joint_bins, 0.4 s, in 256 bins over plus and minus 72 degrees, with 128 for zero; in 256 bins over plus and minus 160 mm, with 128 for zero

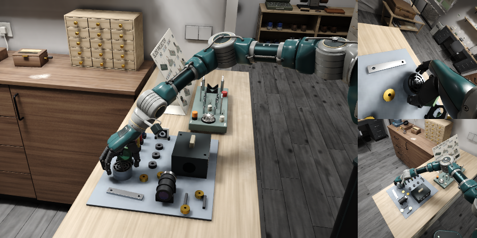R joints 75 71 -95 77 67 -36 36, 594 -480 42, 1 0 -100, 97 -25 1, 74, tips 14 2 124, 24 91 125, 7 91 125, -10 40 66, -21 39 60. Torso joints 767. Base. Camera 969 303 695, -53 -69 -49, -80 60 2

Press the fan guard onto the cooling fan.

128 128 128 128 128 128 128 166 129 133 128 128 123 128 128 124 128 128 128 128 128 128 128 128 128 128 128
